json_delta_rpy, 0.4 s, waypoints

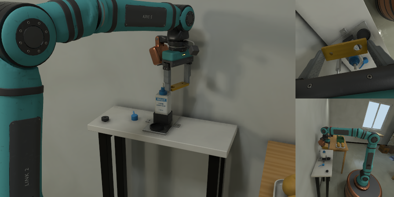R 636 -269 166, 0 -1 -100, -86 50 0, 90. Camera -397 -452 506, 90 25 -35, 27 -96 -1

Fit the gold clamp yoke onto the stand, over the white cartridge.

{"arm": {"position": {"x": 42.2, "y": 49.4, "z": 11.2}, "rotation": {"roll": 0.5, "pitch": -0.2, "yaw": 21.8}, "grip": 0.75}}
